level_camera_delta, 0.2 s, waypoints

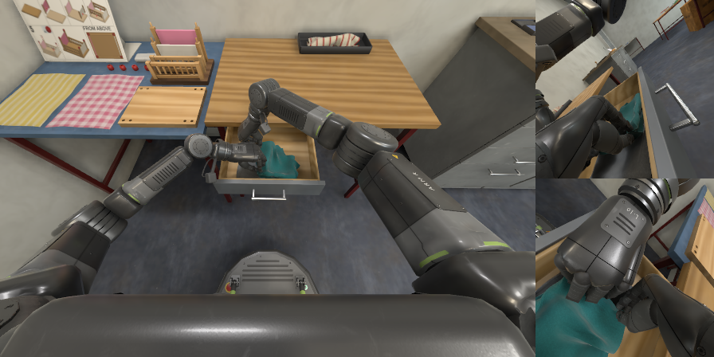R -42 543 443, 32 94 7, -94 33 -8, 0, tips 15 37 124, 23 50 126, 4 49 126, -13 47 122, -28 49 110. L -29 542 343, 35 93 7, -92 35 -16, 0, tips 14 -34 125, 22 -48 125, 4 -50 126, -13 -47 122, -28 -48 109. Base. Head 0 54. Camera 1288, 0 87 49, 100 0 0

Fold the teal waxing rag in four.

R498504501500500500500t501514495i498490497m501496498r500501500l500500500 L498504500500500500499t502480493i499507497m500504498r500500500l500499500 B500500500
